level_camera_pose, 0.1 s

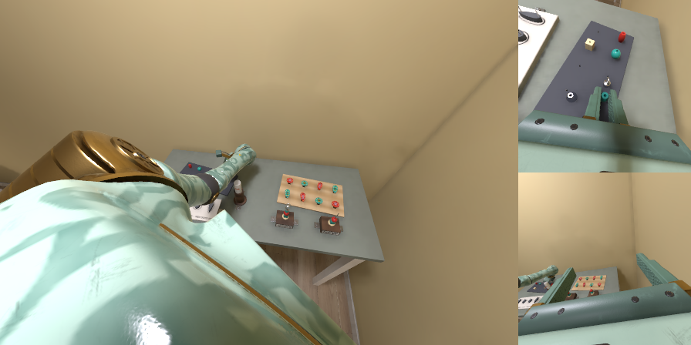R 435 241 -40, 7 7 99, 100 -1 -7, 110. L -207 657 556, -72 69 12, 17 0 99, 14. Base. Head 45 50. Camera 685, 0 77 64, 100 0 0
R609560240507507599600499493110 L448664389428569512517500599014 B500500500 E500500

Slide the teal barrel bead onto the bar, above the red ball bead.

L448662389428569512517500598000 E499500
